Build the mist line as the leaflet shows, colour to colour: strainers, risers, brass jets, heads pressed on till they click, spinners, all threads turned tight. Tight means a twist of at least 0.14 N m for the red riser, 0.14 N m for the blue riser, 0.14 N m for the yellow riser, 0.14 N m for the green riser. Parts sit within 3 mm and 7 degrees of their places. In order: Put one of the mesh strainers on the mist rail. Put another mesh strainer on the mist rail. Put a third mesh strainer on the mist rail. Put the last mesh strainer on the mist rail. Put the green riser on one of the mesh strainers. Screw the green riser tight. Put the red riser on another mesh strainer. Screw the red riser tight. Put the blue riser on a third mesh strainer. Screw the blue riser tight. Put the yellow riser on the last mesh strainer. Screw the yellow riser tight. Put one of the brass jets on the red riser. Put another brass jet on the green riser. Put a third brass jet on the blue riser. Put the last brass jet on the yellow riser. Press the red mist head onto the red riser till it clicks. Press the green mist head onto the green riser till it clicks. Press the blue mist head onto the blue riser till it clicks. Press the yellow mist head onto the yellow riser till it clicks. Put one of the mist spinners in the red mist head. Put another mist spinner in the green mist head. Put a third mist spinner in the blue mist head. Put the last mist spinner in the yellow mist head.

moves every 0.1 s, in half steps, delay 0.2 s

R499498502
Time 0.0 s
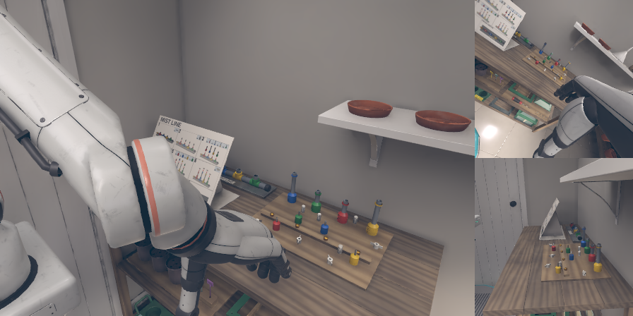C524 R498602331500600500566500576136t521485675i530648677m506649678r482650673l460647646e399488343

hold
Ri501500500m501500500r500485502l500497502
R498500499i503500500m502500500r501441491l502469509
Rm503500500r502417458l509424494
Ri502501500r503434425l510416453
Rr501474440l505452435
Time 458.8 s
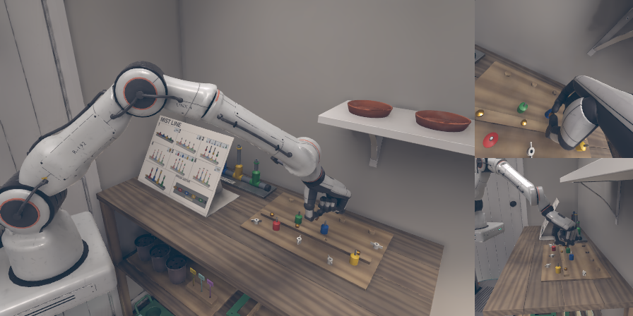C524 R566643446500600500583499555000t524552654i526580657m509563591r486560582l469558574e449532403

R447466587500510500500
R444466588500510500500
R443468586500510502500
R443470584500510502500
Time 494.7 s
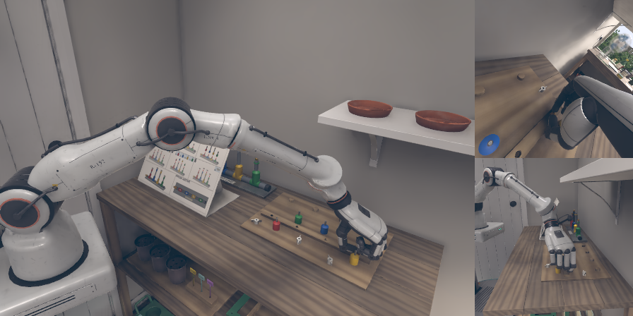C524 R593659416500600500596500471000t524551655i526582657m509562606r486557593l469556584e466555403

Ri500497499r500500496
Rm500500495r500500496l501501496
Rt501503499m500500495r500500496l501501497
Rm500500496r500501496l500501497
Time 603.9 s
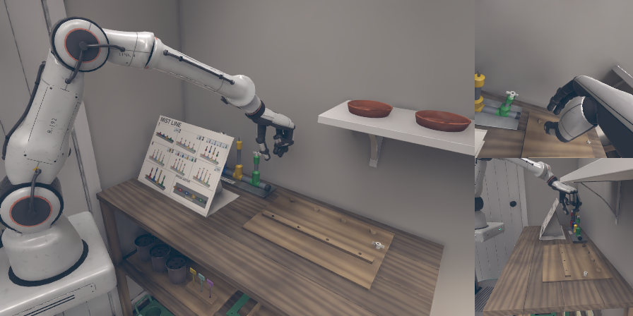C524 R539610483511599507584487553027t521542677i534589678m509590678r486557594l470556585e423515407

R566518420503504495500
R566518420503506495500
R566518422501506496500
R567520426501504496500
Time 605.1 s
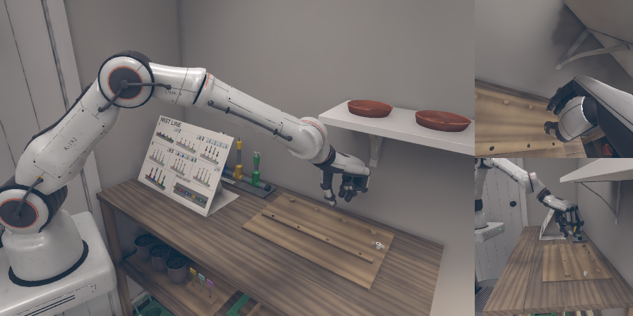C524 R585625435517598509588481545027t521542677i534589678m509590678r486557594l470556585e453535396

R582542462498504500500
R568538478498502500500
R553532489498502500500
R548526496498502502500
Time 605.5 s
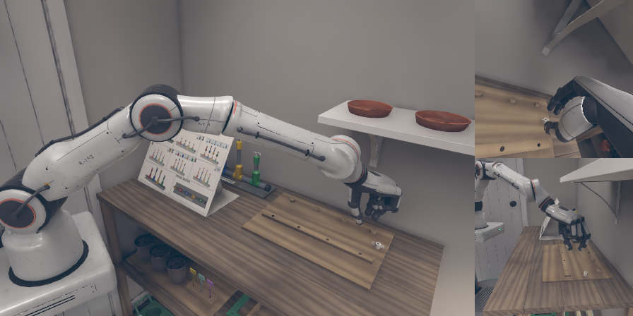C524 R601633426515599507589483543027t521542677i534589678m509590678r486557594l470556585e464549394

R539530498
R530536502500500500500
R518526504500500500500
R505510503
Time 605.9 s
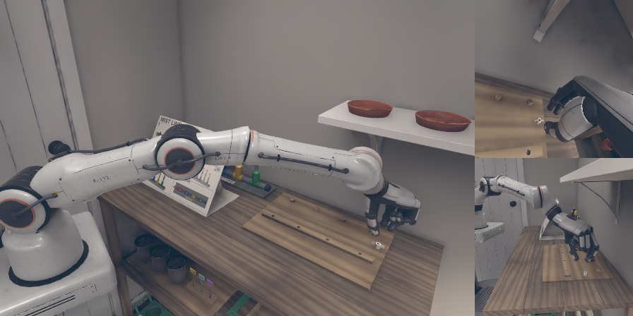C524 R612642423512599506590487542027t521542677i534589678m509590678r486557594l470556585e474575394

hold
R498496502
hold
hold
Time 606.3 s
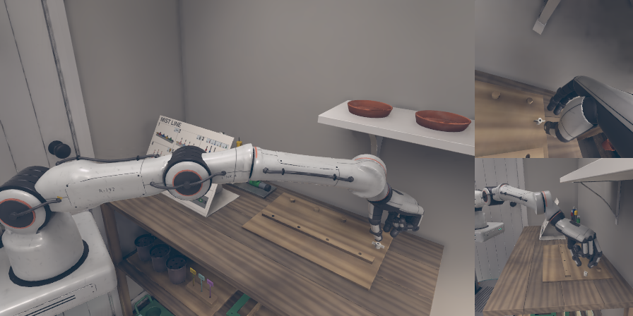C524 R614645424512599506590487542027t521542677i534589678m509590678r486557594l470556585e475580394

hold
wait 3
R495496503
hold
hold
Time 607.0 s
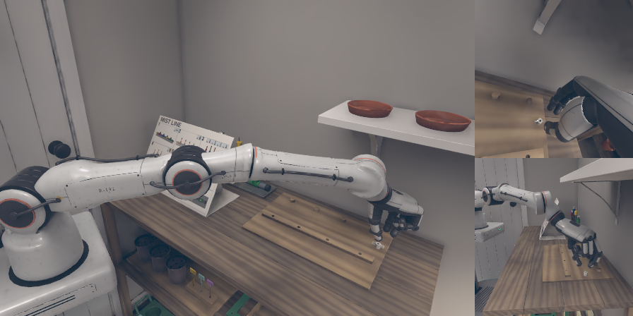C524 R614645424512599506590487542027t521542677i534589678m509590678r486557594l470556585e475580394

hold
R495514505
R492532510
R491542514
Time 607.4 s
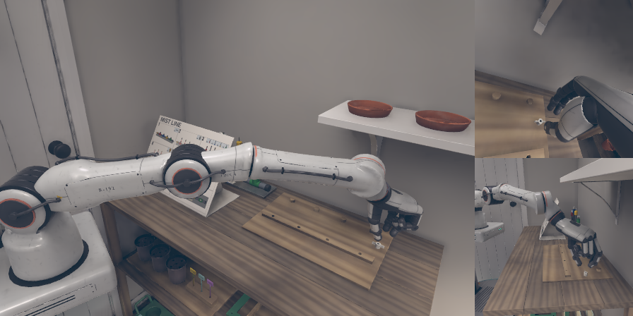C524 R614645424512599506590487542027t521542677i534589678m509590678r486557594l470556585e475579394

R492538510
R494530507
R495520503
hold
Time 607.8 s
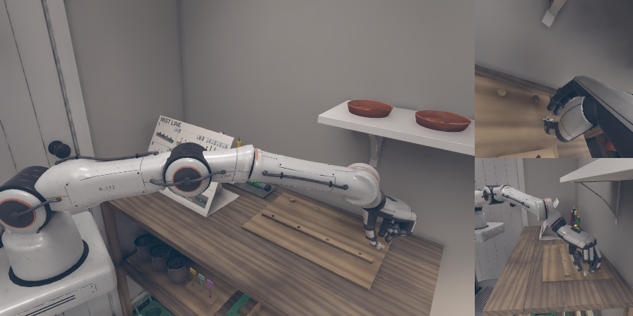C524 R612654427512599506590487542027t521542677i534589678m509590678r486557594l470556585e475579396

R496502499
Rt501500500
hold
Rt501504500i500498500m500497500
Rt500505500i500496500m500495500
Rt500506500m500495500
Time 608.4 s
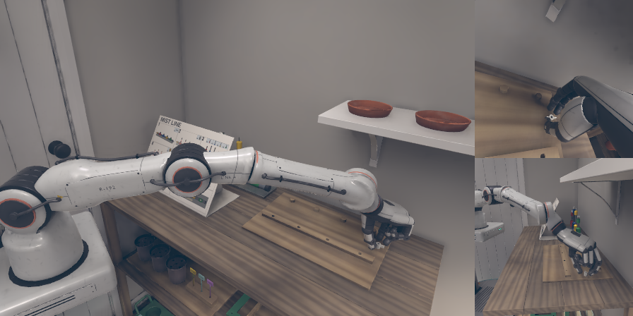C524 R612656427512599506590487542025t521543677i534589678m509590678r486557594l470556585e475579396

Rt500505500i500496500m500495500
Rt500505500i500496500m500495500
Rt500505500i500496500m500495500
Rt500505500i500496500m500495500
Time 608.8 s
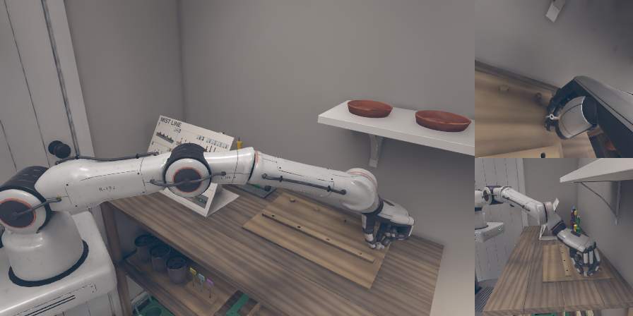C524 R612656427512599506590487542015t521549677i534585678m509584678r486557594l470556585e475579396

Rt500500499i500496500m500500499
Ri500496500m500500499
Ri500495500
Ri500495500
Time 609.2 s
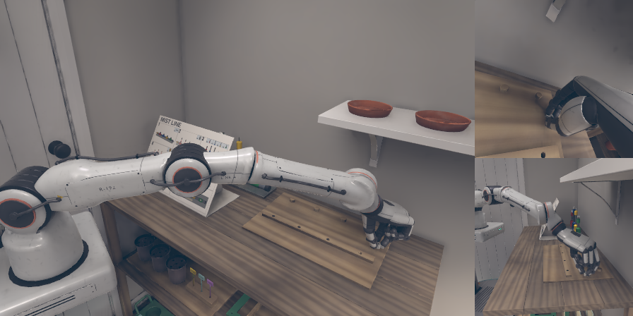C524 R612656427512599506590487542007t522552677i534580678m509581679r486557594l470556585e475579396

Ri499500500
Rt500504499i499500499m500497499r500500498l500500498
Rt500506499r500500496l501500496
R498494500t500503499m500498499r500500496
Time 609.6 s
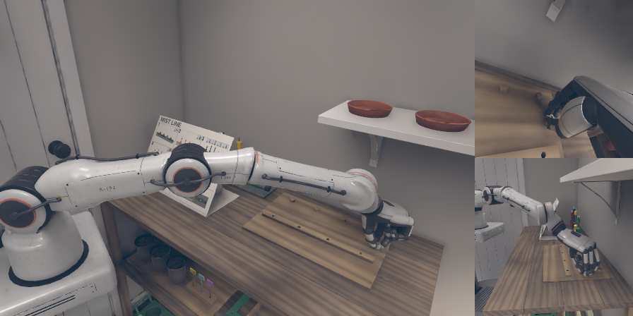C524 R612656427512599506590487542006t522551676i533576678m509582678r486557594l470556585e475579396

R494482501500500498500t500503499r500500496l501501496
R487468501r500500496l500500496
R474464507501500494500i500499500r500501496l500500497
R459472512501500494500m499497499r500501497l500501497
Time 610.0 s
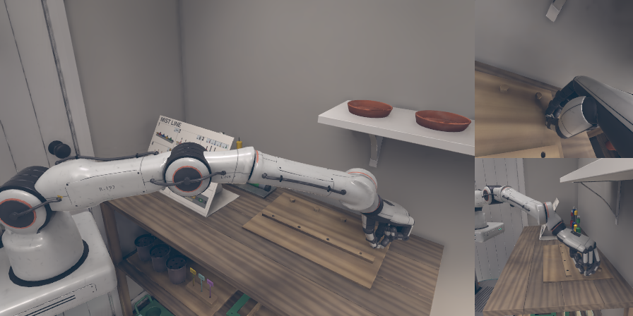C524 R612654427513599506589486542005t522552676i533576677m509581678r486557588l470556580e474574396

R452478514503498495500r499501497
R444472525503496495500t500504499i500498499r499501498l500501498
R430464540503496497500t500505499r499501498l500501498
R421456555500496498500r500501497l500501498
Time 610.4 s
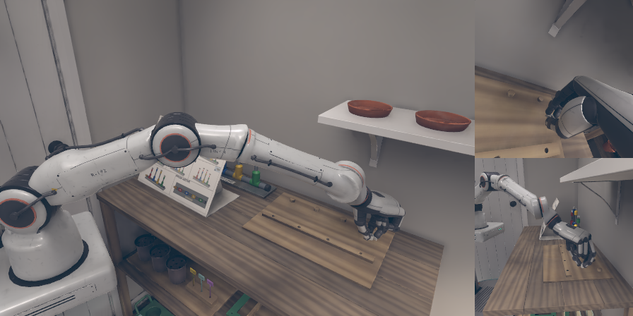C524 R604648430518598508588481543005t522552676i533576678m509581678r486558584l470557576e467555396

R422456557500494500500t500505499m500497499r500502497l500501498
R424456561500494500500l500501498
R427456564500494502500t500505498m500496498r500502498
R429456567502492502500i499498499
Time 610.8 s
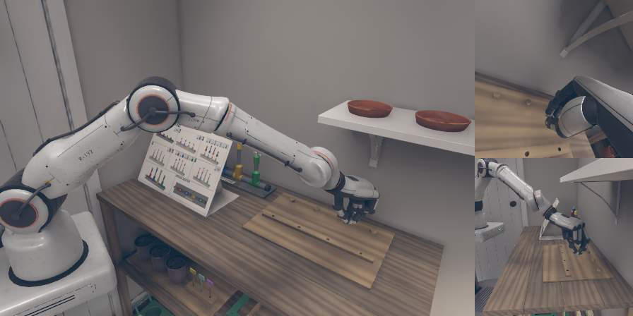C524 R588639441520597509586478545004t522553676i534576677m509581678r486560581l469559573e455537400

R431456567502492502500
R431456567499494504500
R432454569499494504500
R434456570499494504500
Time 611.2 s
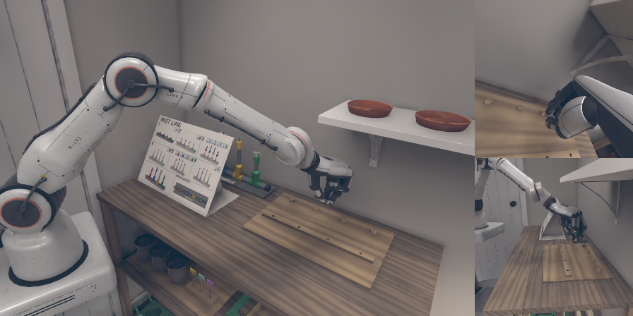C524 R575631454520597511585477548004t522553676i533576677m509581678r486561579l468559572e446530403

R436456570499492504500
R436456570499492504500
R436456568499494504500
R438454569499494504500
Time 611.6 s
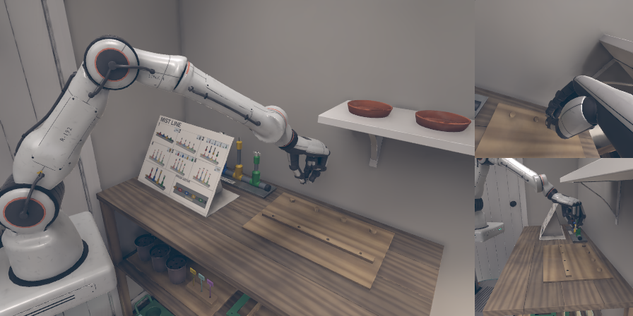C524 R559620472518598510582479553004t522553676i533576677m509581678r486561579l468559572e433521407

R438454569499494504500t499506499i500498500
R436456570499494504500
R436458570500494502500
R436458570500494502500
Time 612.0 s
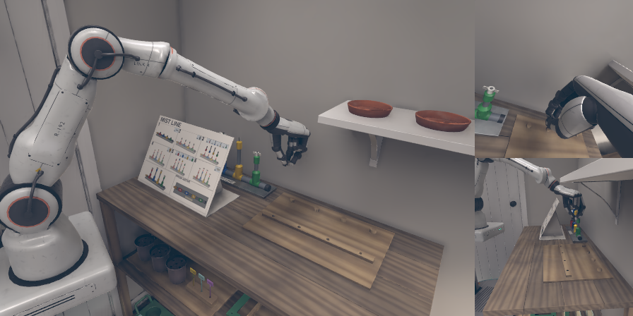C524 R545611487516598510580481556004t521553676i534576677m509581678r486561579l468559572e425517410

R434458570497494503500
R436458568497494503500
R436460570500492502500
R434464572500492502500
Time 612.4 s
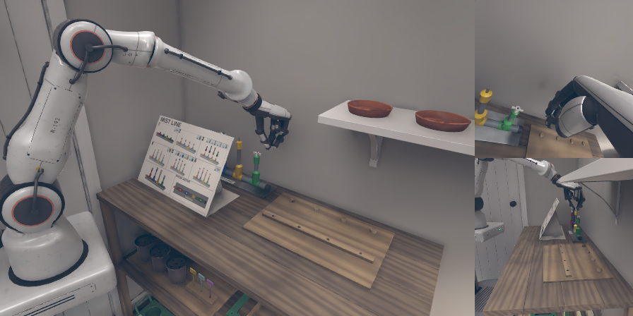C524 R533603501514599509579483559004t521553676i534575678m509581678r486561579l468559572e420515412

R434466572499494504500
R434470572499494504500
R436480570500494502500
R447500556500494502500
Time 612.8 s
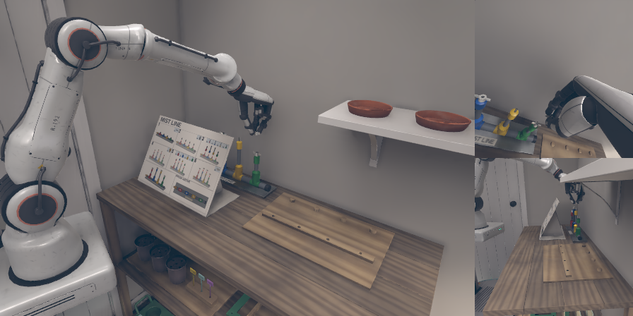C524 R517594519512599509576485564004t521553676i534575678m509581678r486561579l468559572e415515416

R471524531
R490530510
Rt499505499i499499500
Rt499504499r499500501l501500501
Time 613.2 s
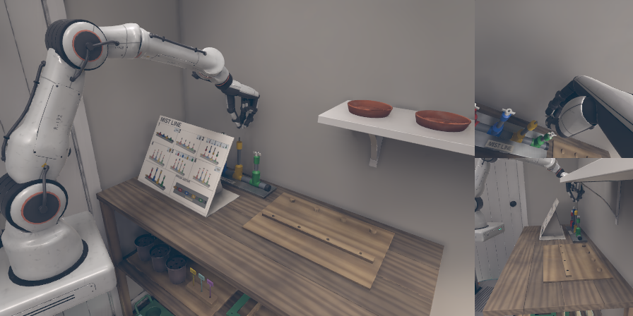C524 R508595529511599508574486566004t521553676i534575678m509581678r486561579l469559572e414516420

Rm500497499r500499502l501499502
Ri500499499r500499502
Rr500500502
hold
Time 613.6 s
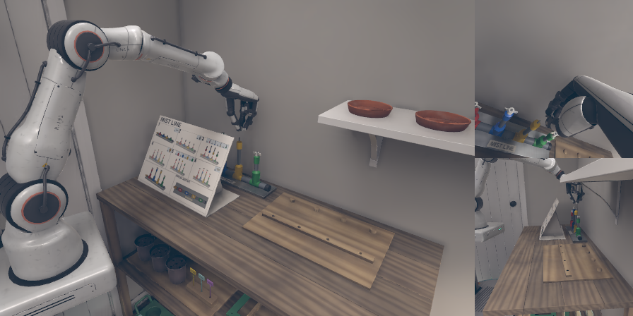C524 R507597530511599508574486566004t521553676i533576678m509581678r486560581l469559573e414516420

hold
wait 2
R501498496
R501498494
hold
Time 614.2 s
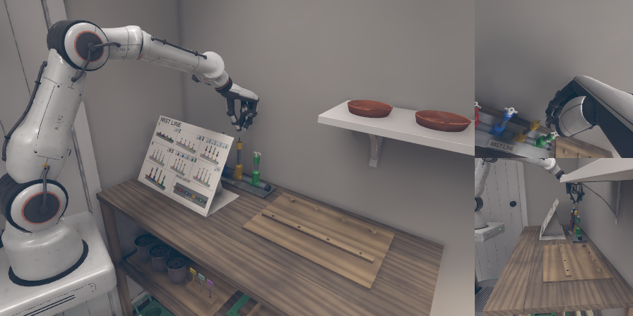C524 R508597530511599508574486566004t521553676i533576677m509581678r486560582l469558574e414516420

hold
R498500498
R493514505502506500500t500505498i500499500m500495498r500500499
R487530512502512500500t500506498
R487536512500512500500l501500499
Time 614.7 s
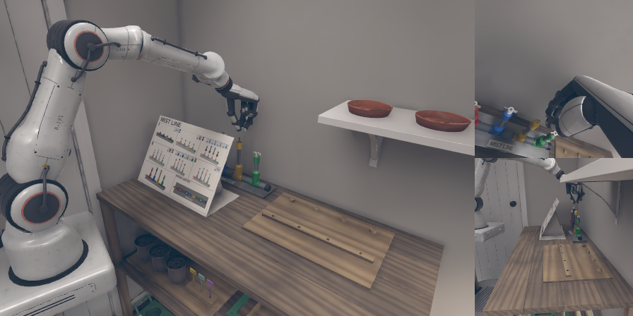C524 R508598529511599509574486566004t521553676i533576677m509581678r486560582l469558574e414516420

R492530507498508500500t500506498i500498499r500501498
R496522499500504500500l500501499
R498518498l500501499
R498518498
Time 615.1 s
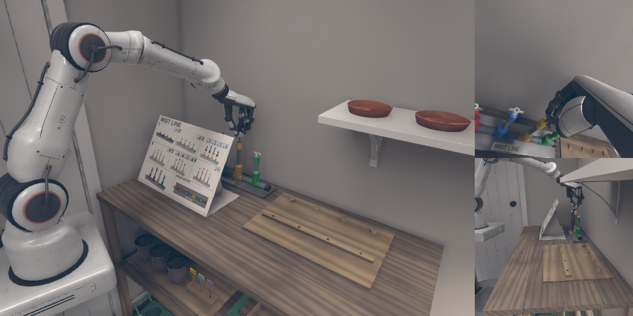C524 R506605532511599508579486560004t521553676i534576678m509581678r486560581l469558574e415518423

R498518498
hold
R501502496
hold
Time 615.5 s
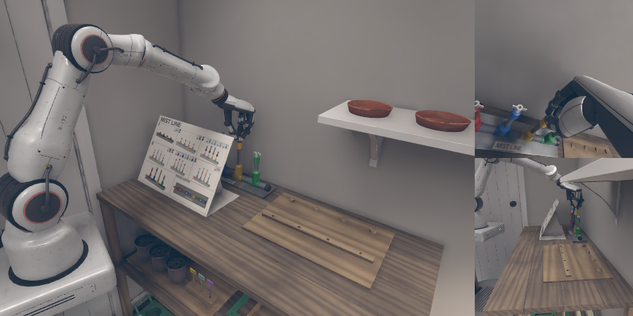C524 R505609532511599508579486560004t521553676i534575677m509581678r486561580l469559573e415518424

hold
Rt500504499i500499500m500497499
Rt500501500i500499500m500499500
Rt500499500i500501500m500501500
Rt500499500i500502500m500501500
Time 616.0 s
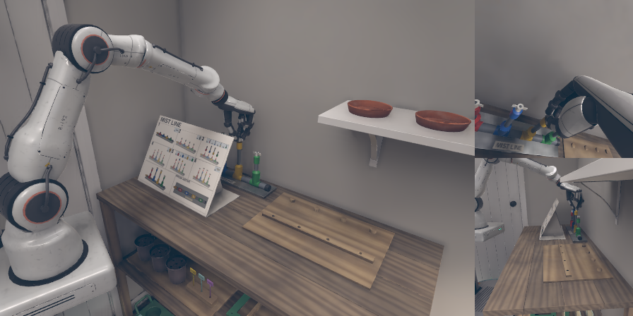C524 R505609532511599508579486560005t522552676i534575678m509581678r486561580l469559573e415518424

Rt500498500i500503500m500502500
Rt500498500i500503500m500503500
Rt500494500i500507500m500506500r500499502l500499502
Rt500489500i500514500m500510500r500498506l500500504
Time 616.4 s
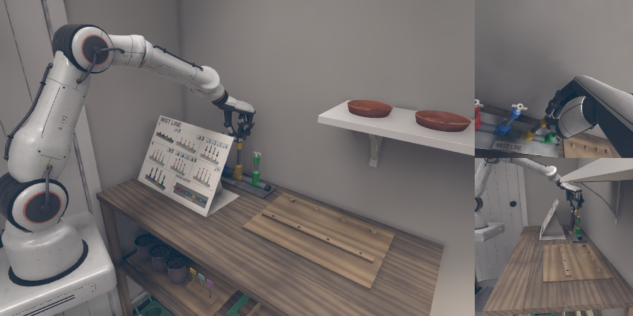C524 R506609532511599508579486560009t522550676i534578677m509583678r486561580l469559573e415518424

Rt500485500i500518501m500514500r500498505l500499505
Rt500486500i500517501m500513500r500496506l500499505
Rr500497505l502497505
Rm500504500r500498504l502498504
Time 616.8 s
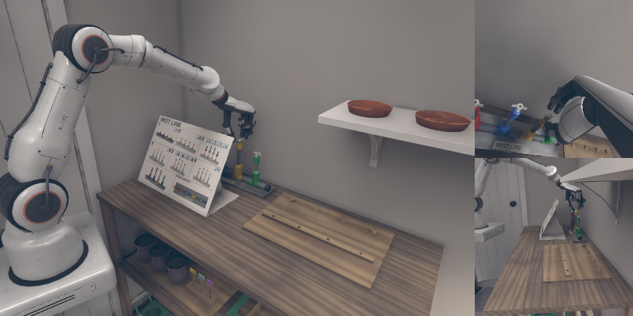C524 R506609532511599508579486560042t522535676i534598678m509598678r486558587l468558578e415518424

Rr500500503l501498504
Rr500501502l500500503
R498494498r500501502l500500502
R498476498r500501502
R497452495
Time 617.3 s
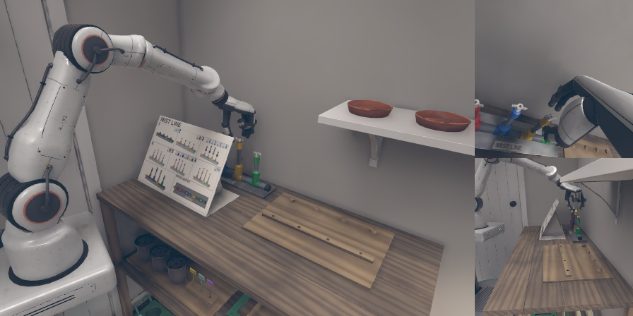C524 R506609532511599508579486560050t521531676i534602678m509602678r486556592l470555584e415518424

R492428488
R486414479
R476414466
R470424459
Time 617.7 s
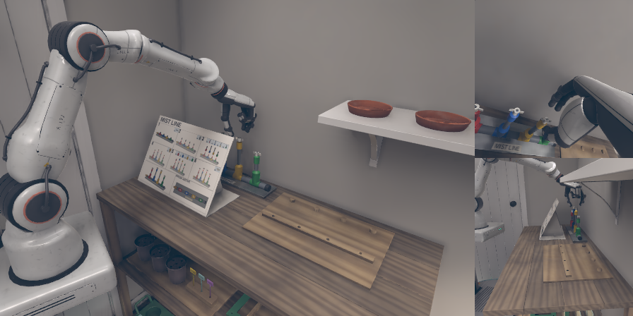C524 R505600531511599508579486560051t521530676i534602678m509602678r486557594l470555584e413516421

R471452463
R477478473
R487496485
R495498493
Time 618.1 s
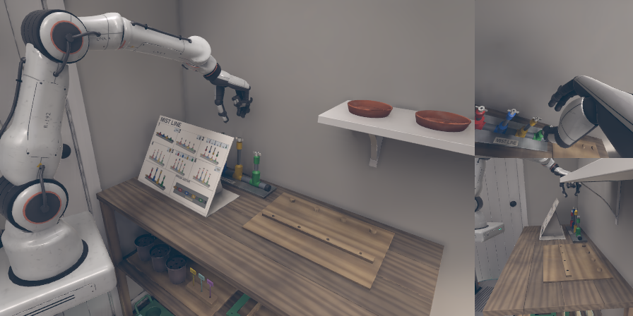C524 R499584523512599509579485560051t521530676i534602678m509602678r486557594l470555584e405511411

hold
hold
hold
hold
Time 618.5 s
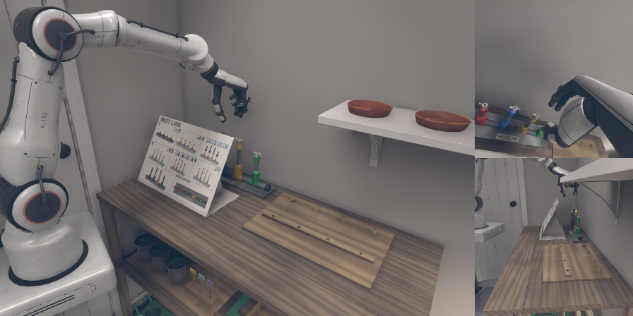C524 R498584522511599508579486560051t521531676i534602678m509602678r486557594l470555584e405511411

hold
hold
hold
hold
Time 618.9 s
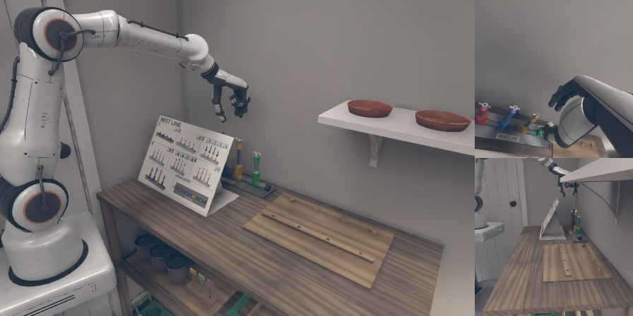C524 R498584522511599508579486560051t521531676i534602678m509602678r486557594l470555584e405511411

hold
hold
hold
hold
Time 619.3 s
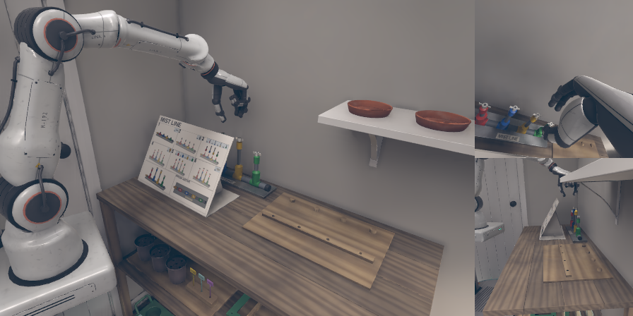C524 R498584522511599508579486560051t521531676i534602678m509602678r486557594l470555584e405511411

done
